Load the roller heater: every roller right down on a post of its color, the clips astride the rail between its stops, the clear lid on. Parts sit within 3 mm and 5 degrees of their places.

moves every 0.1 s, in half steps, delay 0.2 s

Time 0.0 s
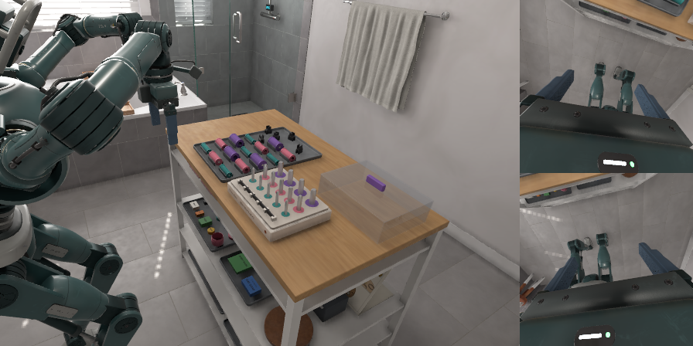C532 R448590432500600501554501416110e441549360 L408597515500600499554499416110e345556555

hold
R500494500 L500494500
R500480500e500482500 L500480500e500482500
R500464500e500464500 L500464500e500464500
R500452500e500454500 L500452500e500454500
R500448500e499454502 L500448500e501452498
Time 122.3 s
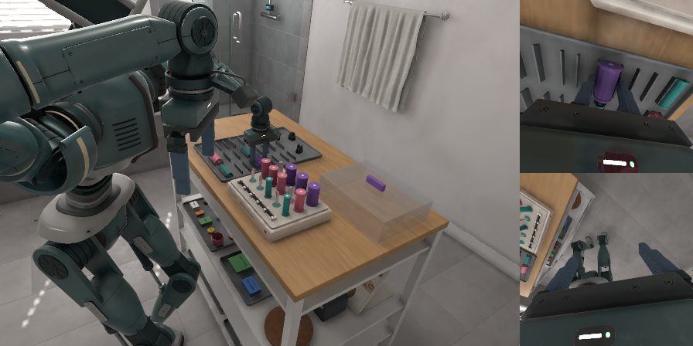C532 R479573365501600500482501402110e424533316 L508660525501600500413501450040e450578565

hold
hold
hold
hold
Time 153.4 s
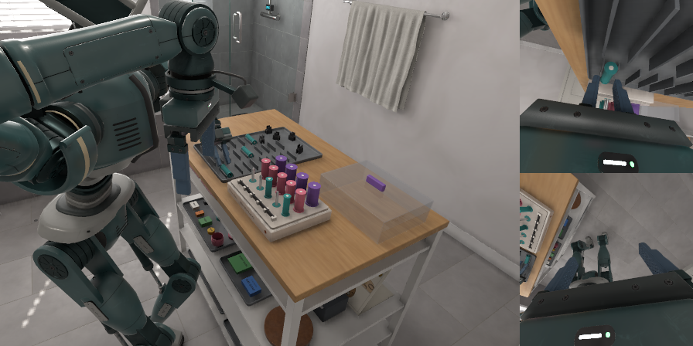C532 R479573365501600500482501402110e424533316 L477658512536571439586500551025e399574565

L502508501498500499500
hold
L500504500500500500500
hold
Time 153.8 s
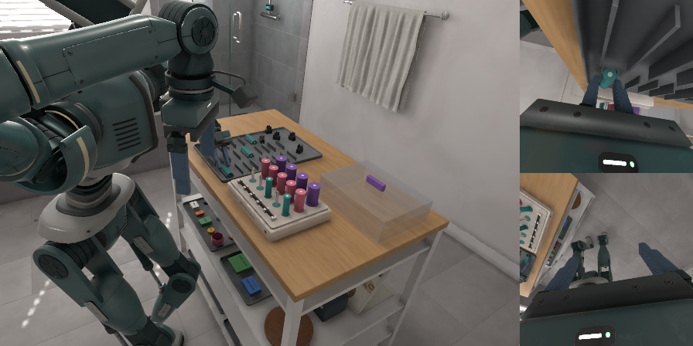C532 R479573365501600500482501402110e424533316 L477660512536570439586500551025e401576565

L500504500502500501475
hold
hold
hold
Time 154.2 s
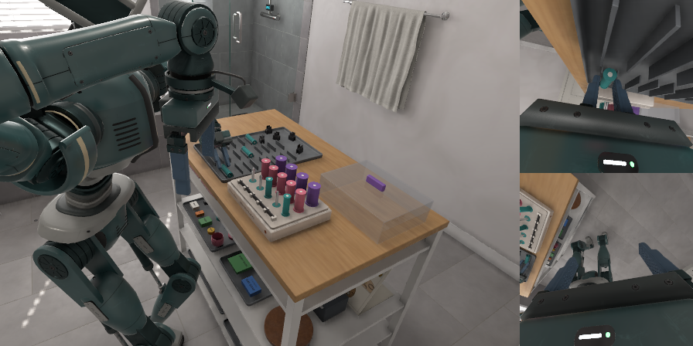C532 R479574365501600500482501402110e424533316 L477660512536570439586500550021e400576565

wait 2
L500492500
L499478502
L500460500e476488490
L500450500501504498500
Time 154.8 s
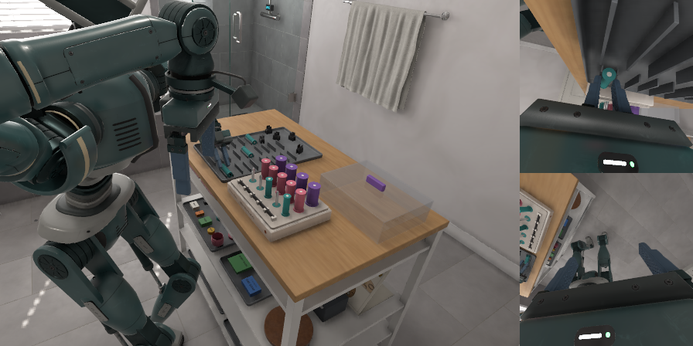C532 R479574365501600500482501402110e424533316 L477659512536571439586500551020e400576565

L501450498504510490500
L502456497507516485500
L506460494510522480500
L507464493514526478500
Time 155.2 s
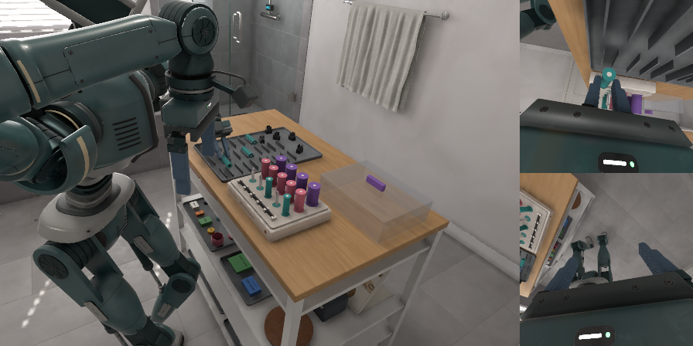C532 R479573365501600500482500402110e424533316 L477649512536571439589495546020e395573563

L508468491513528475500
L508472491513528475500
L511474490513528475500
L511476486515528476500e502514501
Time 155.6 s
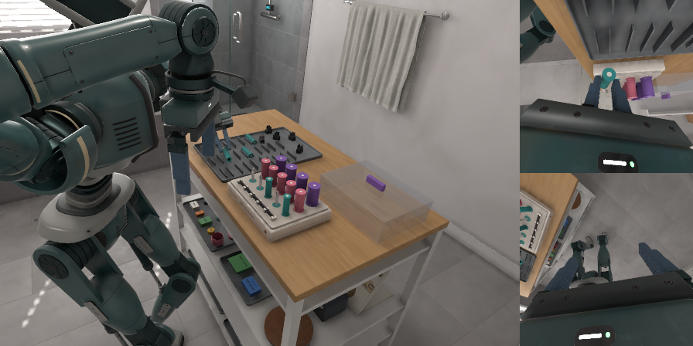C532 R479574365501600500482501402110e424533316 L479641510536570439593476527020e392572562

L512478484513528475500
L512480484513528475500
L515482483513528475500
L516486482515528476500
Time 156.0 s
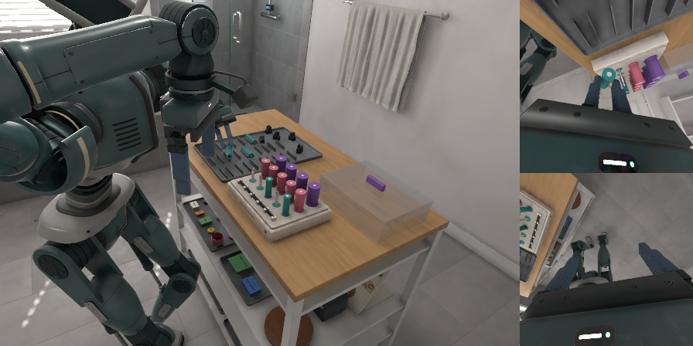C532 R479574365501600500482501402110e424533316 L481636507536570439590457504020e392575562

L516486482514528478500
L513486482512528477500
L513488482513528475500
L513490482513526475500
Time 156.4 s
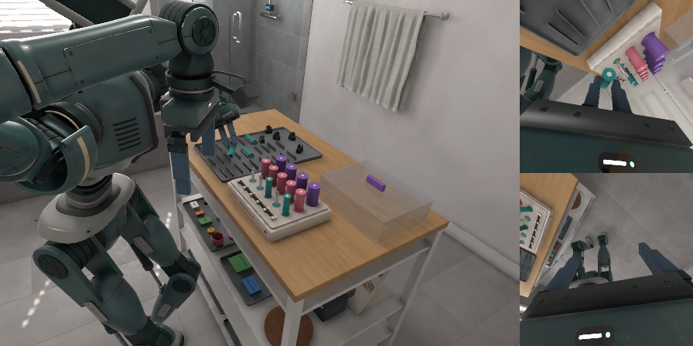C532 R479573365501600500482501402110e424533316 L484633503535571439580443480020e396576564

L515490483513528475500e523514505
L515490483513528475500
L515492483515528476500
L513492482515528476500
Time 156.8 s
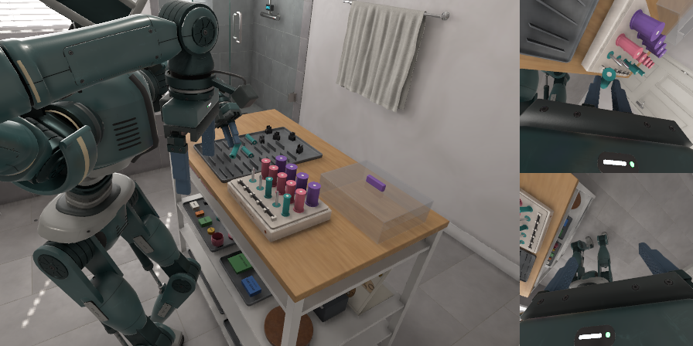C532 R479573365501600500482500402110e424533316 L487630499536570438561433459020e400578565

L513492482515528476500
L513492482513526475500
L515492483513528475500
L515494483513528475500
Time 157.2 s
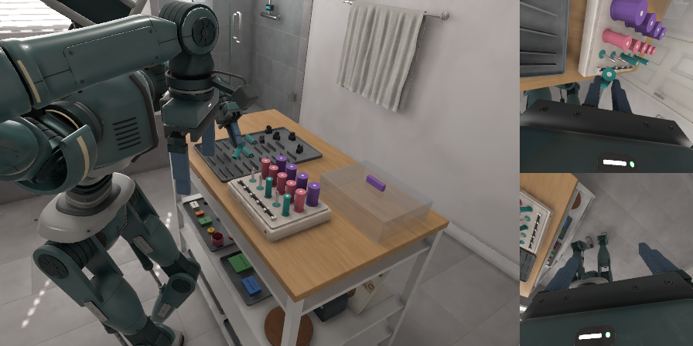C532 R479574365501600500482500402110e424533316 L490629496536571439538429440020e406579567

L515494483514528478500
L513494482514528478500e530506505
L515494483513528475500
L513494482513528475500
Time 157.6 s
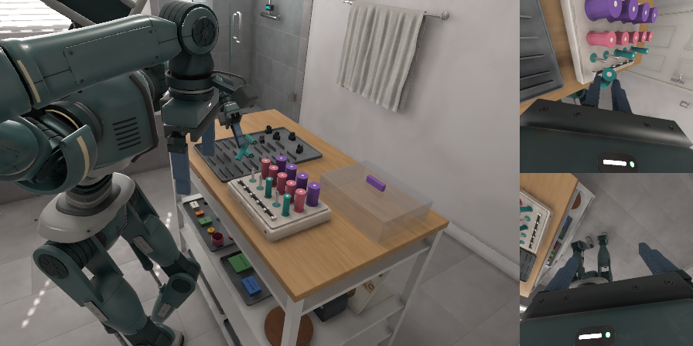C532 R479574365501600500482501402110e424533316 L493627492535571439512432428020e412579568

L514494481513528475500
L513496482513526475500
L515496483515528476500
L515496483515528476500
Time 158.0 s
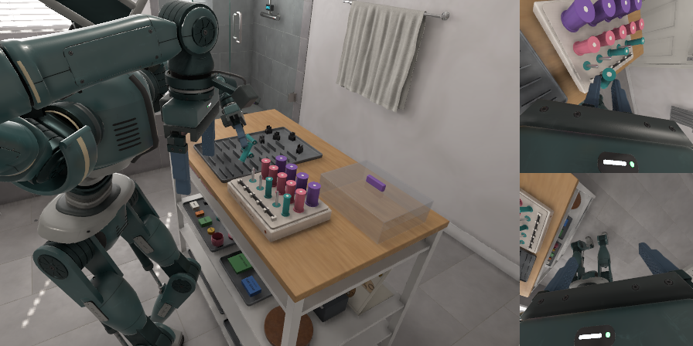C532 R479573365501600500482501402110e424533316 L497626487536570439480442421020e420579569

L515496483513526475500
L513496482513528475500
L513496482515528476500
L514496485515528476500
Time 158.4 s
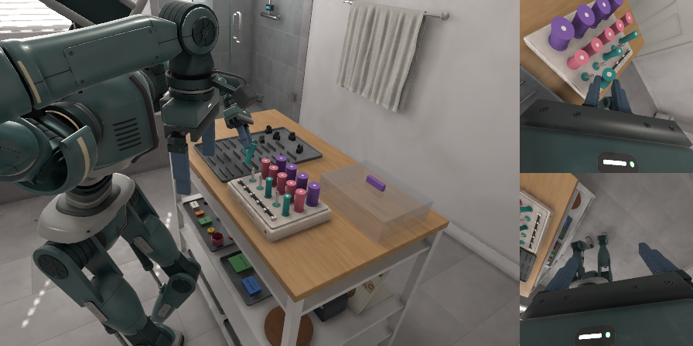C532 R479573365501600500482500402110e424533316 L500625484536570439457454422020e425578569

L510496488512528477500
L509496489512528477500
L509498489515526476500
L508498491515526476500
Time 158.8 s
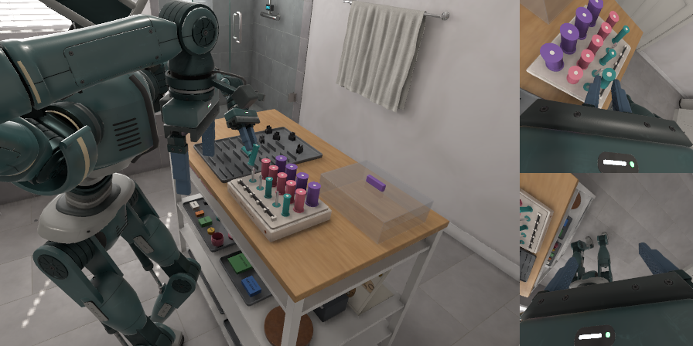C532 R479574365501600500482500402110e424533316 L502624481535570439434472430020e431577569

L505498492512528477500
L504498493511526479500
L502498497511518483500
L503498499506512490500
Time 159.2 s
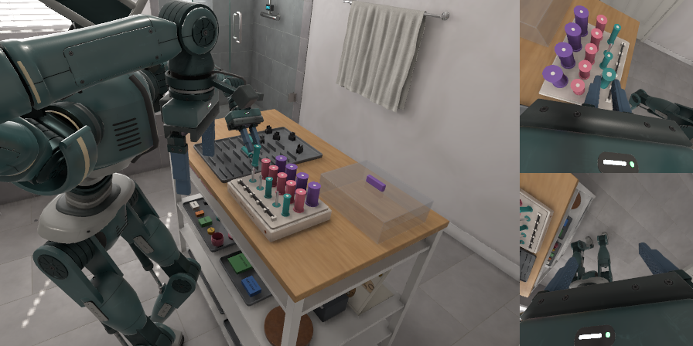C532 R479573365501600500482501402110e424533316 L504624479535570439418492443020e434577569

L501500498503506495500
L500500500
hold
hold
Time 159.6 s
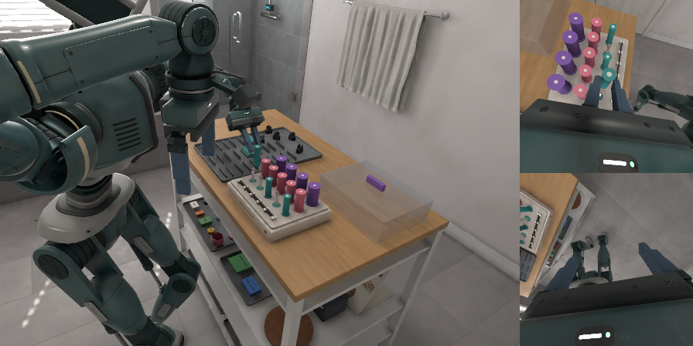C532 R479573365501600500482501402110e424533316 L504624479536571439414500449020e436576569

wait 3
L513508482
L526514467497502501500
L524520470
L510522485
